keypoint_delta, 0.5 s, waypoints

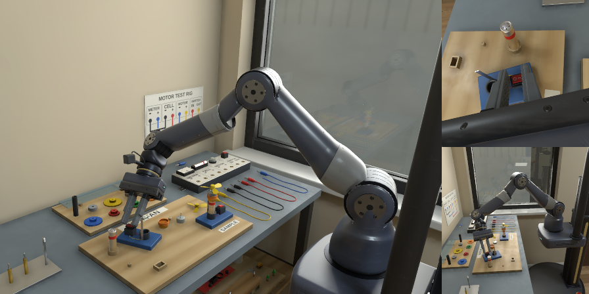R -205 518 860, -23 70 -68, -95 0 32, 20. Base. Camera 586, 2 33 94, 100 -6 0

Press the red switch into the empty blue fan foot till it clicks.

R501512500483499505520499493 B501499500
